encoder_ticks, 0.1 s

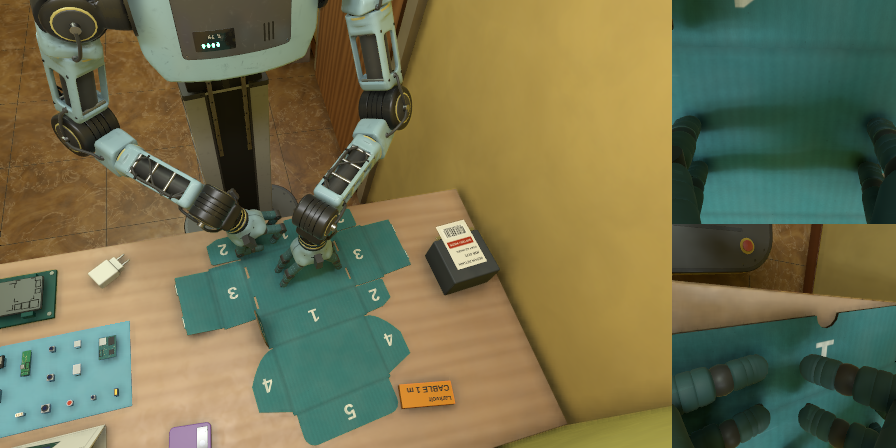R joints -9 18 -35 108 32 -74 -55, 296 -18 9, 0 47 -88, 1 88 47, 17, tips 19 -17 109, 19 17 109, -19 17 109, -19 -17 109. L joints 27 15 -58 87 30 -90 -37, 398 47 15, 0 0 -100, 2 100 0, 112, tips 19 66 131, 19 -66 132, -19 -67 131, -19 66 131. Torso joints 756. Base. Camera 767 -147 915, -43 28 -86, 39 92 11
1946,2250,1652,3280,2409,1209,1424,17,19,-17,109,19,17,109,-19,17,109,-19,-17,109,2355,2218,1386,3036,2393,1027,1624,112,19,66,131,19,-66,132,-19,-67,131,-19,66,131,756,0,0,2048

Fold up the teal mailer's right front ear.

1940,2273,1663,3318,2408,1184,1434,18,19,-16,109,19,17,109,-19,17,109,-19,-17,109,2351,2214,1383,3019,2391,1040,1623,101,19,63,132,19,-64,132,-19,-64,132,-19,61,133,755,0,0,2048
